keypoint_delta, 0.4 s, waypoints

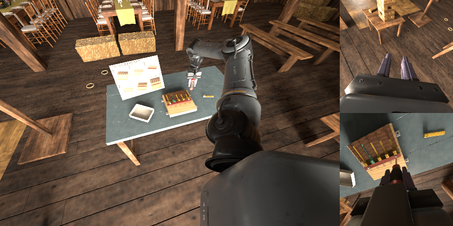R 168 609 732, 0 100 0, 100 0 9, 33. L -300 649 -757, -71 62 34, 44 0 90, 30. Head -80 53. Camera 820, 0 80 60, 100 0 0

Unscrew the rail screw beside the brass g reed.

R499518500532500496464500503 L500500501499500499499500499
